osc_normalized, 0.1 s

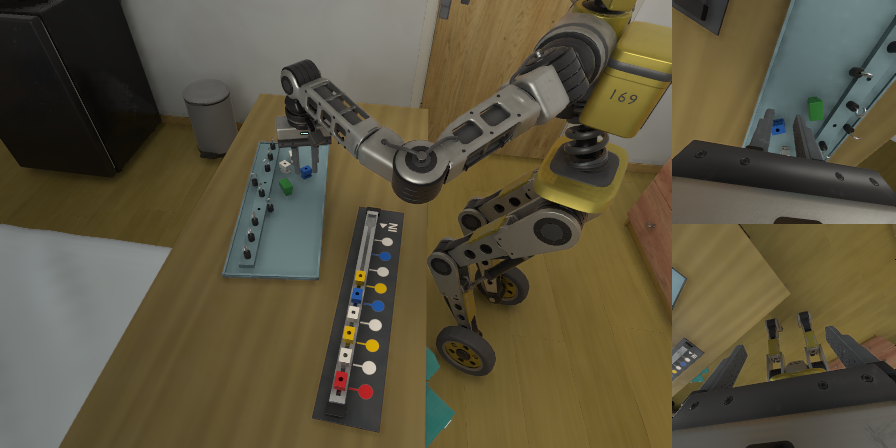R 341 -16 300, 0 0 -100, 0 -100 0, 110. L 437 445 66, 0 0 -100, 72 69 0, 28. Base. Camera -30 984 641, 39 -56 -73, -81 -59 1

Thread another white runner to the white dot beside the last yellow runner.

[0.000, 0.000, 0.000, 0.000, 0.000, 0.000, -1.00, 0.121, -0.075, 0.000, 0.002, -0.002, 0.038, 0.49, 0.000, 0.000, 0.000]
